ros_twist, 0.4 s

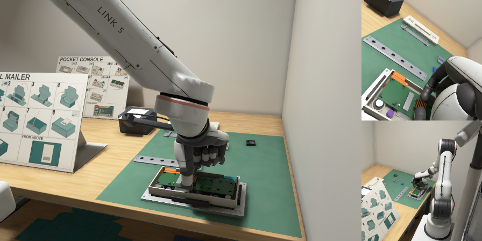R 341 -475 834, 3 3 -100, 100 -9 3, 5, tips 24 47 155, 25 84 157, 9 64 89, -14 61 80, -31 59 72. Base. Camera -175 -573 1199, 91 21 -36, 21 -98 -4

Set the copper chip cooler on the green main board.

twist: {linear: {x: 0.000, y: 0.000, z: 0.000}, angular: {x: 0.00, y: 0.00, z: 0.00}}
gripper: {position: 0.006}
thumb: {thumb_x: -0.001, thumb_y: -0.024, thumb_z: 0.008}
index: {index_x: -0.003, index_y: 0.020, index_z: 0.009}
middle: {middle_x: 0.000, middle_y: 0.000, middle_z: 0.000}
ring: {ring_x: 0.000, ring_y: 0.000, ring_z: 0.000}
little: {little_x: 0.000, little_y: 0.000, little_z: 0.000}
cmd_vel: {linear: {x: 0.000, y: 0.000}, angular: {z: 0.000}}
